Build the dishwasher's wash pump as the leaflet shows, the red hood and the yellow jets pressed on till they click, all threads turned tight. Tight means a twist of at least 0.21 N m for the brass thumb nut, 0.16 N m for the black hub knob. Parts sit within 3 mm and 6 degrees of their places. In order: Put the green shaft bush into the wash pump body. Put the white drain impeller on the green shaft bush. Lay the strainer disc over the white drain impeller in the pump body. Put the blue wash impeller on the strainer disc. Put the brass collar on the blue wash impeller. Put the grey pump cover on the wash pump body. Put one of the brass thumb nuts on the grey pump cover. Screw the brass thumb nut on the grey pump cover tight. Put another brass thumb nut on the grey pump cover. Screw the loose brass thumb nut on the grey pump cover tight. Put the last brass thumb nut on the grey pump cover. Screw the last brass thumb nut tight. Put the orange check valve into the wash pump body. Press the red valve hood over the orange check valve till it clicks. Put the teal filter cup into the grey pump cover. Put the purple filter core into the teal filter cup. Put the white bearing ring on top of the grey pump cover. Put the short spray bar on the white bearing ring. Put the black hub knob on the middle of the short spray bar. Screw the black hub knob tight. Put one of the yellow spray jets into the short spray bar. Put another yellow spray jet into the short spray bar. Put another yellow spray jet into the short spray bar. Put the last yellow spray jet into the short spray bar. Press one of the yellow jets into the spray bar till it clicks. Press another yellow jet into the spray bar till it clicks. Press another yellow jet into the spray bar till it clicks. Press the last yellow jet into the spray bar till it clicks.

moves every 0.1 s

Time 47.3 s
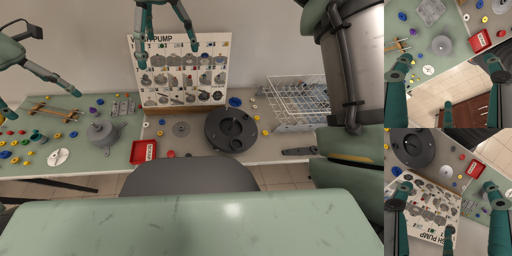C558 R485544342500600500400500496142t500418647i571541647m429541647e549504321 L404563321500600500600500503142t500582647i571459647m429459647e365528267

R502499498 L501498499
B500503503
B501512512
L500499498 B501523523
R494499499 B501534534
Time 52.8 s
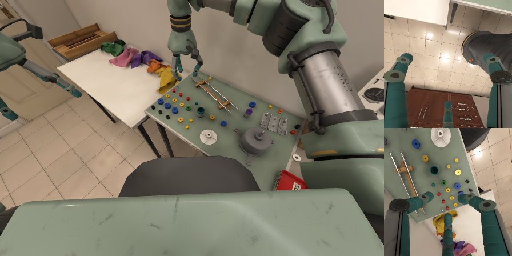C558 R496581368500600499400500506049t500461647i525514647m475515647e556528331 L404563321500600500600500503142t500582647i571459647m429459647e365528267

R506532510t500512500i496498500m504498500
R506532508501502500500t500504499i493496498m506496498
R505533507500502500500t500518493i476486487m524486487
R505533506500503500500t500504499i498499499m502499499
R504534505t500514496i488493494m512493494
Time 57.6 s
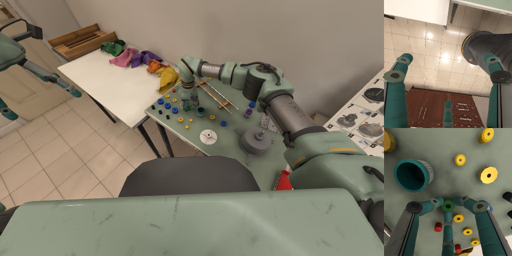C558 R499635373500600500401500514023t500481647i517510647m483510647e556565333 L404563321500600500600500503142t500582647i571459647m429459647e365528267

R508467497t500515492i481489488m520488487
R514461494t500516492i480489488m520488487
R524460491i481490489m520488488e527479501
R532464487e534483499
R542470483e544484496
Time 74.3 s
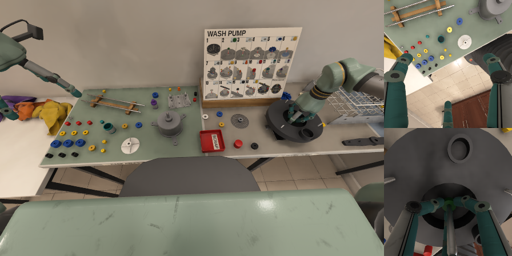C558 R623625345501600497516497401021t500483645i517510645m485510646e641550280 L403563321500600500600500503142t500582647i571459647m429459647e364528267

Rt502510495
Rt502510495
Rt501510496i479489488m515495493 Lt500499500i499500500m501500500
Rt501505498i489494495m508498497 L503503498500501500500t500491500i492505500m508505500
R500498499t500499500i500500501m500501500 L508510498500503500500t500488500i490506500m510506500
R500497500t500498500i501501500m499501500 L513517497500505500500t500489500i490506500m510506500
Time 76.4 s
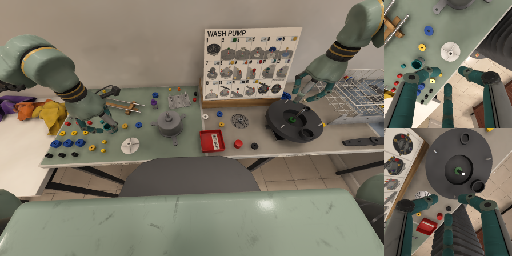C558 R607588344502600497516497401045t500470646i526516646m474516646e638537283 L427600318499600500592500460037t500530647i522487647m478487647e368541280

L508528498500509499500t500488496i482511492m518511492
L506528498500509499500t500497500i499501500m501501500
L505528498500508500500t500498501
L504528498501507500500t500495499i497502499m503502499
L503526499501506500500t500499501i504498502m496498502
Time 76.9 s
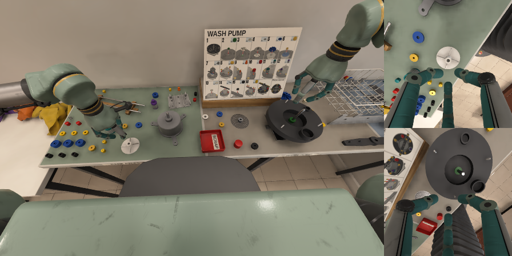C558 R607589344502600497516497401045t500470646i526516646m474516646e638537283 L430614318500600500586500448021t500522645i515492645m485492645e369547283

L501521499500504500500
L500514499500503500500
L500509499
R499498499 Li501499500m499499500
hold
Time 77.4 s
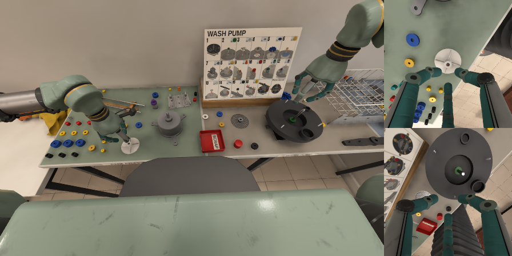C558 R607589344502600497516497401045t500470646i526516646m474516646e638537283 L430619318500600500584500445031t500524647i520489647m480489647e369551284

hold
L499499499
hold
hold
L500499499
hold
L500498498
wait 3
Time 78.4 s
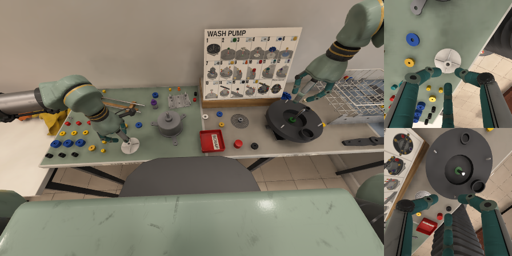C558 R607588344502600497516497401045t500470646i526516646m474516646e638537283 L430619317500600500584500445031t500524647i520488647m480488647e369551284

L500509499
L501519499
L501528499
L500529499
R499498499 L500526499
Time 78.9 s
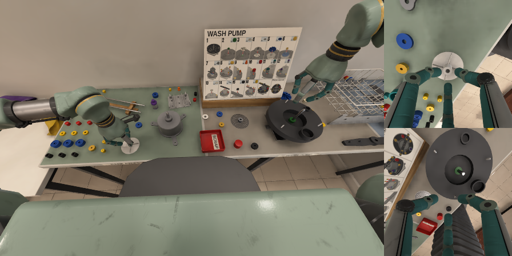C558 R607588344502600497516497401045t500470646i526516646m474516646e638537283 L431629317500600500584500445031t500524647i520488647m480488647e370555285

L500519498
L500512499
L499506499
hold
hold
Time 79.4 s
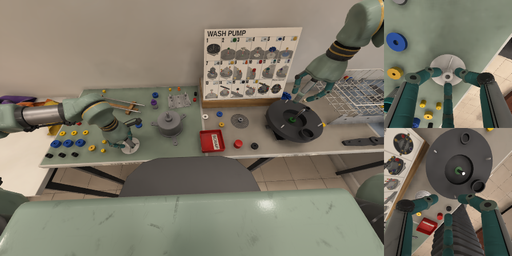C558 R606588344502600497516497401045t500470646i526516646m474516646e638537284 L431634318500600500584500445031t500524647i520488647m480488647e370558285

L500499499
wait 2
L500500500t500494500i495503500m505503500
L500501500
Lt500494500i495503500m505503500
Lt500494500i495503500m505503500
L499500499t500499500i495503500m505503500
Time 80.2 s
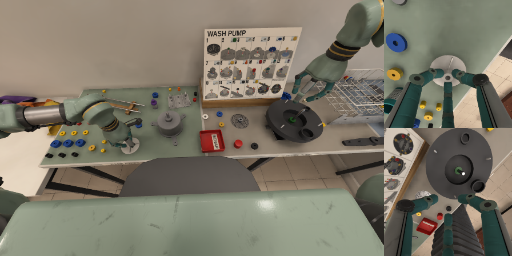C558 R606588344502600497516497401045t500470646i526516646m474516646e638537284 L431635318500600500584500445018t500517648i515491648m485492647e370559286

L499498499t500498499i498501499m502501499
L499490499t500492496i491505495m509505495
L500478499t500485493i483509490m516509490
L500459499t500482491i479512486m521512487
L500444499
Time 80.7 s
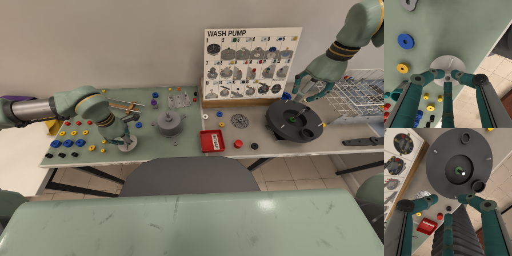C558 R607588344502600497516497401045t500470646i526516646m474516646e638537283 L431625318500600500584500445015t500515646i514492646m486492647e370555285

L500439498m520512487e498467497
L500443498t500484492
L500456498i480511488
L500469498
R499499499 L500484499
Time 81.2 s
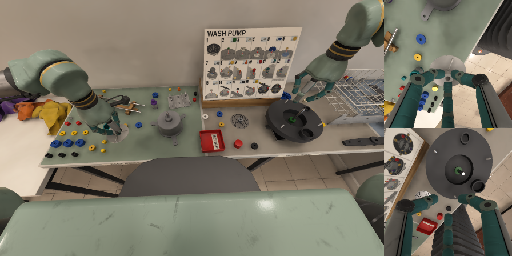C558 R606588344502600497516497401045t500470646i526516646m474516646e638537284 L431604317500600500584500445015t500515646i514493646m486492647e369543283

L499493499
hold
hold
hold
hold
B500497500
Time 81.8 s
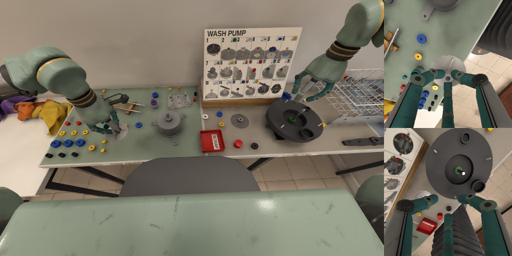C558 R606588344502600497516497401045t500470646i526516646m474516646e638537284 L431603317500600500584500445015t500515646i514493646m486492647e369542283

B500492500
B500487500
B500481500
B500475500
B500470500
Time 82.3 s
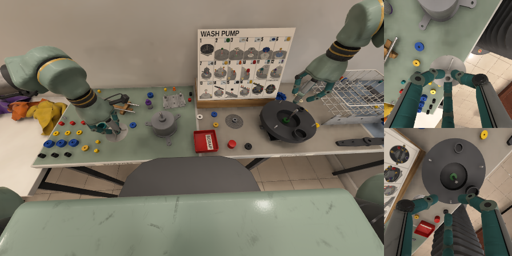C558 R607588344502600497516497401045t500470646i526516646m474516646e637537283 L431603317500600500584500445015t500515646i514493646m486492647e368542283

L503498499 B500465500
B500460500
B500456500
B501452500
B501448501
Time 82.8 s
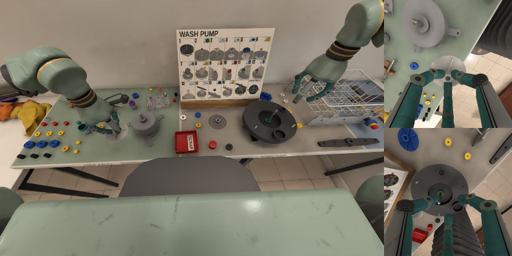C558 R607588344502600497516497401045t500470646i526516646m474516646e636537284 L431603318500600500584500445015t500515646i514493646m486492647e367542283

Li480510488m520513486 B500444501
B500441500
B500438500
B500436500
B500434500
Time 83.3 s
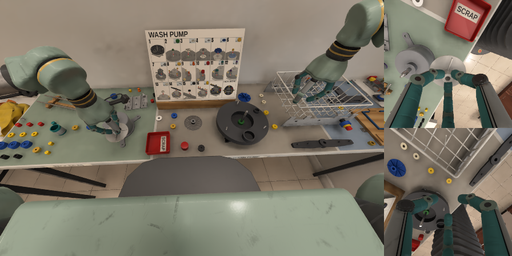C558 R607588344502600497516497401045t500470646i526516646m474516646e638537284 L431603317500600500584500445015t500515646i513492646m486492646e369542283

B501432500
B501431501
B500430501
B500430500
B500430500
